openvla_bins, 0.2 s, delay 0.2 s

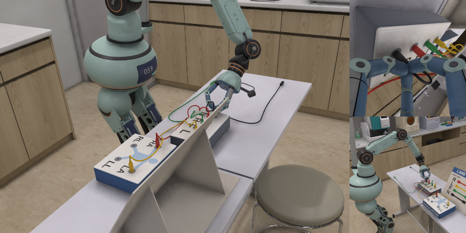R 139 -25 1242, -50 86 -11, -52 -40 -75, 2, tips 0 -8 130, 9 4 133, -8 3 133. Base. Camera 1417, -6 -87 -49

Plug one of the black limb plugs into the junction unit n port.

133 117 128 128 128 128 39 128 128 128 130 129 128 127 129 128 128 128 128
